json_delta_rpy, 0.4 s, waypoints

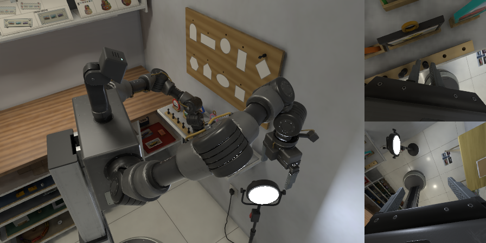R 502 -382 519, 0 0 -100, 0 -100 0, 110. L 573 240 46, 29 -11 -95, -35 -94 0, 24. Base. Camera 30 -828 1209, 27 72 -63, 93 -37 -3

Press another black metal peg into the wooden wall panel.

{"right": {"position": {"x": -0.5, "y": -0.2, "z": 0.1}}, "left": {"position": {"x": 1.9, "y": -1.0, "z": -4.6}, "rotation": {"roll": 0.0, "pitch": -0.2, "yaw": 0.0}, "grip": 0.00}}
